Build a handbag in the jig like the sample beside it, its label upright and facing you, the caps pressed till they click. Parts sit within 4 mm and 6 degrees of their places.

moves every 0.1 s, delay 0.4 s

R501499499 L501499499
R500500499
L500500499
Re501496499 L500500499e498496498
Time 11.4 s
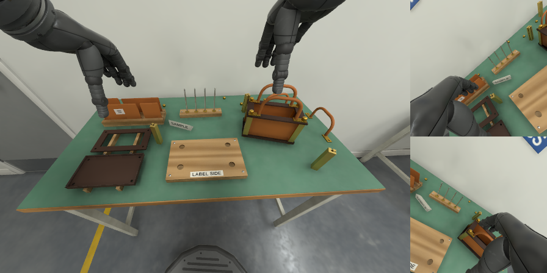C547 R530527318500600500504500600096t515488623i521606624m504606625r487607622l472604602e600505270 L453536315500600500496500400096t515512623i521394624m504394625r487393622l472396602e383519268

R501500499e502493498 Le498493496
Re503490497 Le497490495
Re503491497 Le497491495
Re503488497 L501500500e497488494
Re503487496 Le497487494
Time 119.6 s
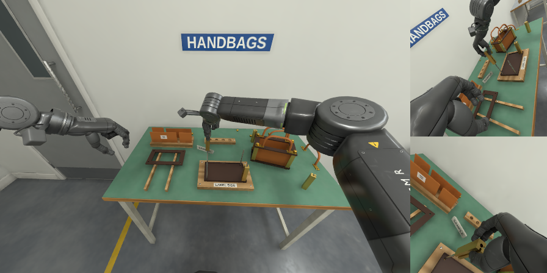C538 R502596376503600501499499600015t516530624i524560625m506559626r490543556l478542551e568538307 L426576334513598512428517433030t515476624i524430625m506431625r490460566l479461559e364549248

R501525499
R501540498500499500500
R500545499
R501546499
R501541499e493521504
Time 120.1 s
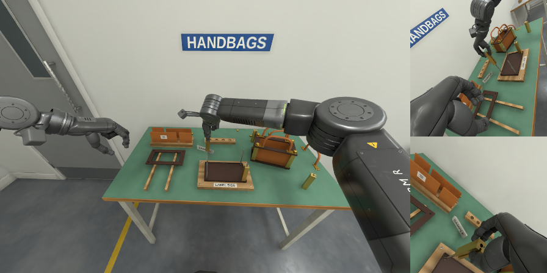C538 R502600376503600501499499600015t516530624i524560625m506559626r490543556l478542551e568539308 L426576334513598512428517433030t515476624i524430625m506431625r490460566l479461559e364549249

R501532498500500500500
R500521498t501510497i499495498m500495498
R501510499t500503499i500498499m500498499
R501504499t500499500i500501500m500501500
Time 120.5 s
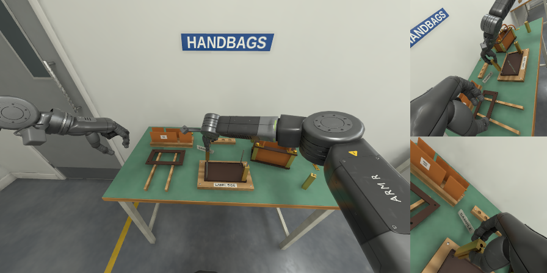C538 R502617376503600501498499600015t516530624i524560625m506559626r490543556l478542551e567548309 L426576334513598512428517433030t515476624i524430625m506431625r490460566l479461559e364549248

Rt500499500i500502500
Rt500499500i500502500m500502500
Rt500498500i500503500m500503500
Rt500495500i500506500m500507500r500499501l500499501
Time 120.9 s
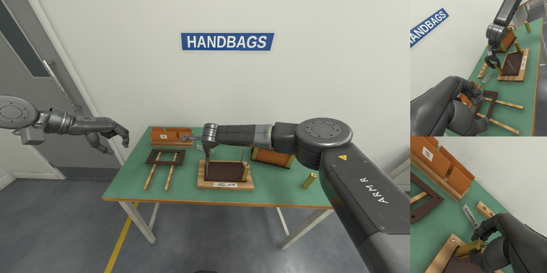C538 R502623376503600501498499600017t515528624i524560625m506560626r490543556l478542551e566551309 L426576334513598512428517433030t515476624i524430625m506431625r490460566l479461559e364549248

Rt500494500i500507500m500509499r500499502
R501498499t500498500m500506499r500499505l500498505
Ri499502500r500499504l500499503
Rr500499507l501498504
Rl501499504
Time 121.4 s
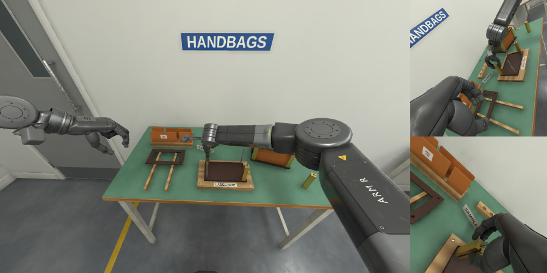C538 R502623376503600501498499600024t515525624i524565625m506564626r490542556l478542551e566551309 L426576334513598512428517433030t515476624i524430625m506431625r490460566l479461559e364549248

Rr500500504l501500504
Rl500500502
Rl500500501
hold
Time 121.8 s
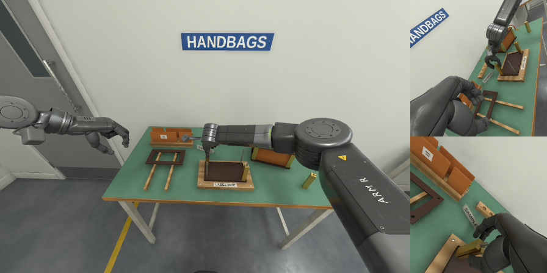C538 R502623376503600501498499600032t515523624i524570625m506570625r490540563l479539556e566551309 L426576334513598512428517433030t515476624i524430625m506431625r490460566l479461559e364549248

R501492499t500498500i500503500m500502500
R501479499
R504463498
R508450497e510470495
R521453493500497500500
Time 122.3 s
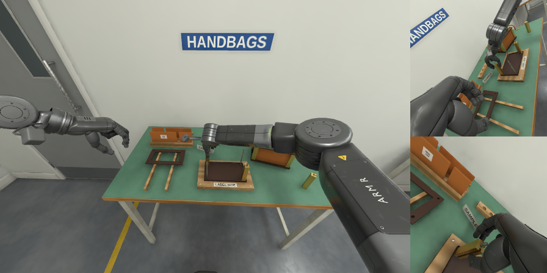C538 R502623376503600501498499600032t515523624i523570625m506570625r490541566l479539559e566551309 L426576334513598512428517433030t515476624i524430625m506431625r490460566l479461559e364549248

R539467489500491500500
R555486485499487500500
R561497484499486500500
R562503483499486501500e559502473
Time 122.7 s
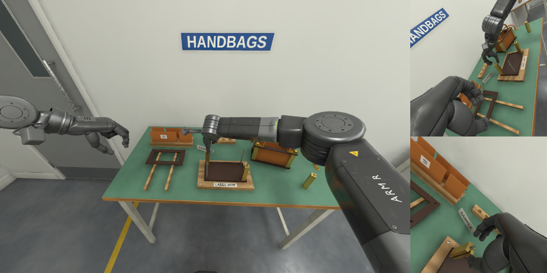C538 R503612375503600501498499600036t515522624i523572625m506572625r490541566l479539559e569545308 L426576334513598511428517433030t515476624i524430625m506431625r490460566l479461559e364549248

R560506483499486501500e556503469
R561505482499486501500e553506466
R561505482500486500500e548507464
R562506482500487500500
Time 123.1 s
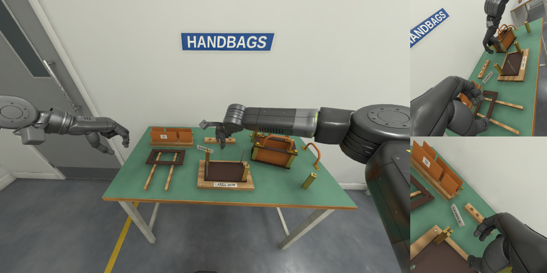C538 R521603371503600501484499599036t515521624i523573625m506572625r490541566l479539559e588540302 L426576334513598512428517433030t515476624i524430625m506431625r490460566l479461559e364549249

R561506483500487500500
R562505483499487500500
R561505483499486500500
R561505483499486500500
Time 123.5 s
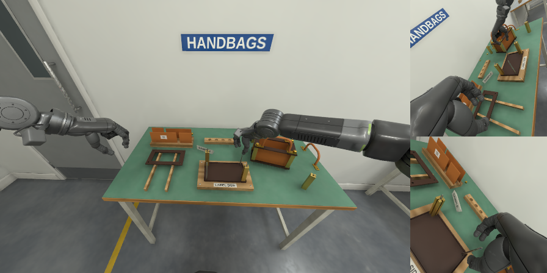C537 R546606364502600501464500593036t515521624i523573625m506572625r490541566l479539559e613543286 L426577335513598512428517433030t515476624i524430625m506431625r490460566l479461559e364549248

R560505484500486501500
R562506484499486500500e518511468
R562505483499486500500e514509472
R560504484500486500500e510507479
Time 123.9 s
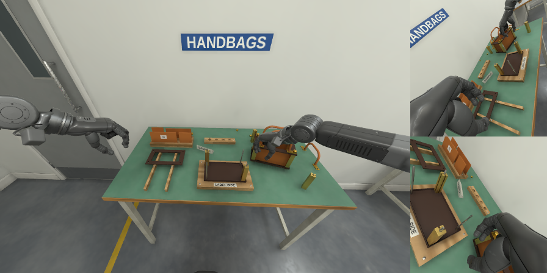C538 R569609358501600501449500586036t515521624i523573625m506572625r490541566l479539559e625548271 L426576334513598512428517433030t515476624i524430625m506431625r490460566l479461559e364549249

R560505483500486500500
R560506484500486500500
R559508484499485500500
R548512487499488500500
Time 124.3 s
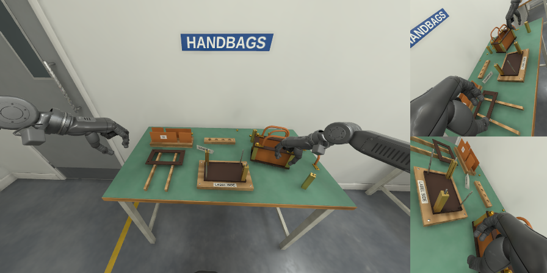C537 R592611352501600500434500576036t515521624i523573625m506572625r490541566l479539559e631553261 L426576335513598512428517433030t515476624i524430625m506431625r490460566l479461559e364549249

R531517492500493500500
R514516496
R504509498500499499500
hold
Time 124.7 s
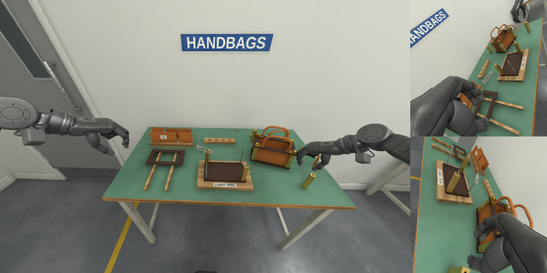C537 R612613347500600500423500564036t515521624i523573625m506572625r490541566l479539559e632555258 L426576335513598512428517433030t515476624i524430625m506431625r490460566l479461559e364549249

hold
R500499500
hold
hold
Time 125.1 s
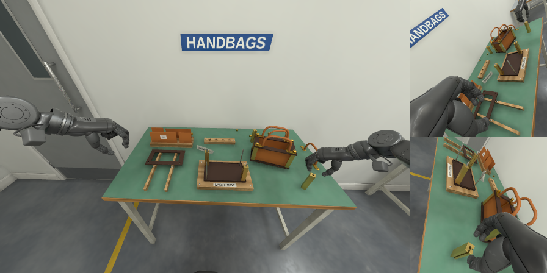C537 R620619344500600500419500559036t515521624i523573625m506572625r490541566l479539559e632558258 L426576335513598512428517433030t515476624i524430625m506431625r490460566l479461559e363549249

hold
hold
R498499500
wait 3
R499507501500501500500
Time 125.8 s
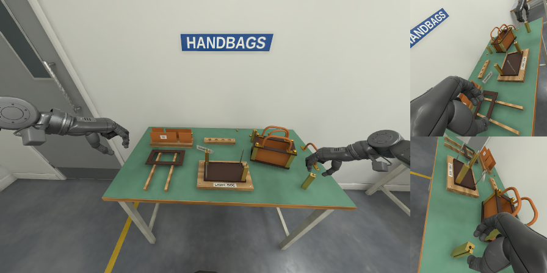C537 R620619344500600500419500559036t515521624i523573625m506572625r490541566l479539559e632558258 L426576335513598512428517433030t515476624i524430625m506431625r490460566l479461559e363549249

R498515502
R498522501
R499521501e498504505
R500520500
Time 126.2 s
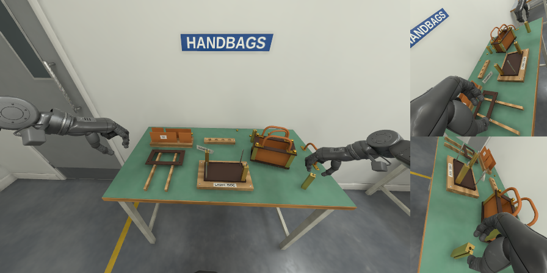C537 R620619345500600500419500559036t515521624i523573625m506572625r490541566l479539559e632558258 L426576335513598512428517433030t515476624i524430625m506431625r490460566l479461559e364549249

R500516500
R500511499
hold
hold
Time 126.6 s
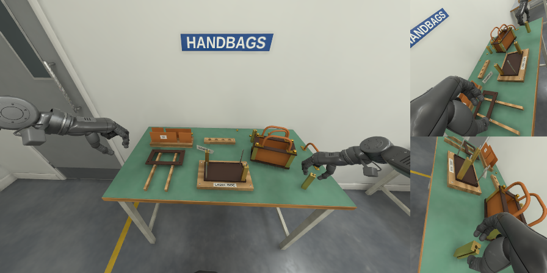C537 R619627345500600500420500560036t515521624i523573625m506572625r490541566l479539559e631559260 L426576334513598512428517433030t515476624i524430625m506431625r490460566l479461559e363549249

Rt500504500i500498500m500497500
Rt500506500i500495500m500495500
Rm500495500
Rt500505500i500495500m500495500
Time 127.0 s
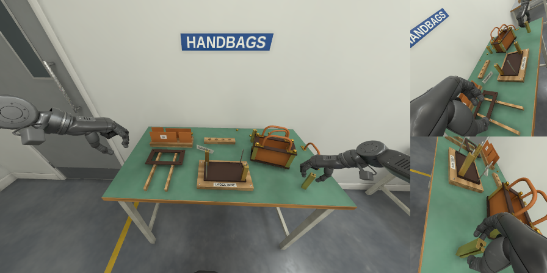C538 R619630345500600500420500560036t515521624i523573625m506572625r490541566l479539559e631561261 L426576334513598512428517433030t515476624i524430625m506431625r490460566l479461559e363549249

Rt500504500i500495500m500495500
Rt500504500i500495500m500495500
Rt499504500i500495500m500495500
Rt499499500i500495500m500499500
